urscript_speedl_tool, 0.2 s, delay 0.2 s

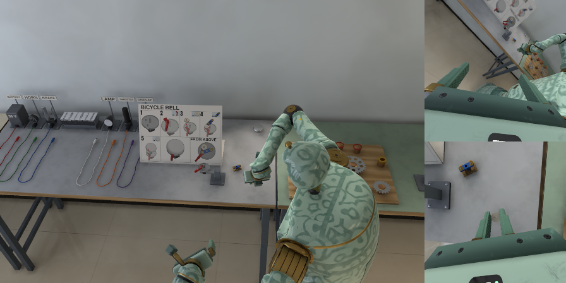R 117 1384 1227, -9 89 45, 99 2 15, 19. L -115 1122 698, 2 59 80, 87 -40 27, 110. Base. Camera 1433, -4 67 74, 100 5 0

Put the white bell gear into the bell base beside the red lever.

speedl(in_tool([0.133, -0.216, -0.070, 0.07, -0.01, 0.00]), a=5) # right
rq_move(255) # right
speedl(in_tool([0.000, 0.000, 0.000, 0.00, 0.00, 0.00]), a=5) # left
rq_move(0) # left
set_base([0.000, 0.000, 0.00])
